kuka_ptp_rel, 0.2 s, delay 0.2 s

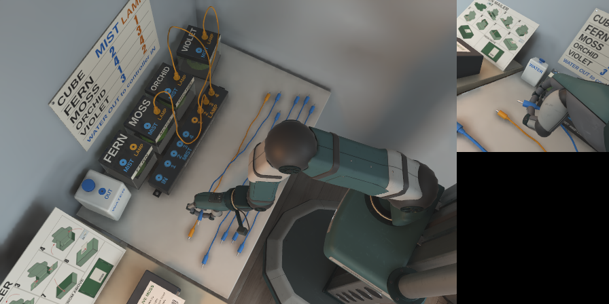R joints -30 54 128 -55 18, 473 263 98, 16 30 -94, 94 25 24, 1, tips 18 34 107, 20 56 108, 7 45 63. Torso joints 725. Base. Camera 253 469 1361, 19 -31 -93, -83 -56 2

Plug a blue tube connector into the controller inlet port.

PTP_REL {A1 0.87, A2 -1.55, A3 -0.63, A4 0.28, A5 -11.19}
GRIP(0.0)
